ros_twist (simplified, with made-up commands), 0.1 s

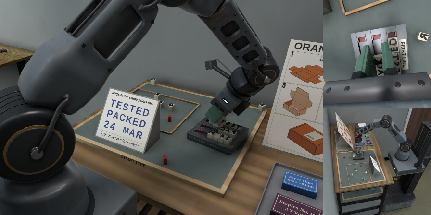R 517 -127 82, 4 53 -85, 100 -9 -1, 19. Base. Camera -141 -353 469, 75 45 -47, 52 -86 0

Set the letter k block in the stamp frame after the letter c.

twist: {linear: {x: 0.000, y: 0.000, z: 0.000}, angular: {x: 0.00, y: 0.00, z: 0.00}}
gripper: {position: 0.013}
cmd_vel: {linear: {x: 0.000, y: 0.000}, angular: {z: 0.00}}
